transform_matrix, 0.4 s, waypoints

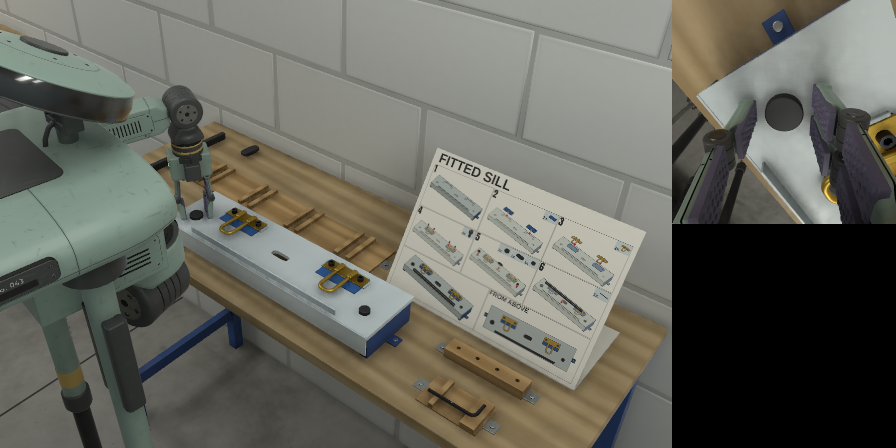R 484 270 79, 0 0 -100, 92 -38 0, 42. Base. Camera -156 -898 976, 54 60 -59, 75 -67 1
matrix: 0.380 0.925 0.001 0.484 0.925 -0.380 0.004 0.270 0.004 0.000 -1.000 0.079; gripper: 0.042
base: 0.000 0.000 0.000

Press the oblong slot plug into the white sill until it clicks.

matrix: 0.427 0.903 0.038 0.493 0.903 -0.428 0.018 0.269 0.033 0.026 -0.999 0.113
